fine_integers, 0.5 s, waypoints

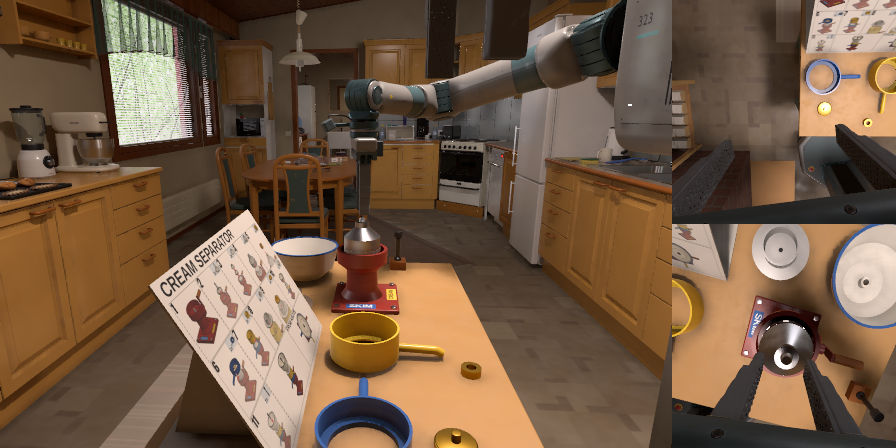R 550 -358 236, 0 0 -100, -1 -100 0, 50. L 554 320 494, 0 0 -100, 0 -100 0, 128. Base. Camera 674 667 449, -6 -97 -24, -100 6 -1
55012,-35805,23591,31399,-131,4,4999,55400,31983,49397,-31402,3,33,12800,0,0,0

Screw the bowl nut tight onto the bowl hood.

50645,-25880,23375,31387,-113,-41,4999,55409,32038,49384,-31415,3,27,12800,17,-3,0
